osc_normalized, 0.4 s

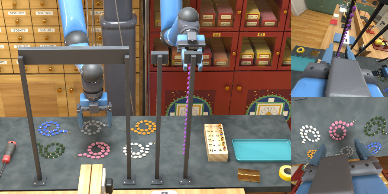R 569 -110 122, 0 0 -100, 0 -100 0, 94. L 595 232 367, 92 -5 -38, -5 -100 1, 40. Base. Camera 1995 -48 1213, -82 7 -57, 8 100 1

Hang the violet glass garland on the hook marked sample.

[0.000, 0.000, 0.000, 0.000, 0.000, 0.000, -1.00, 0.239, -0.138, 0.369, -0.003, -0.448, -0.013, 0.15, 0.000, 0.000, 0.000]
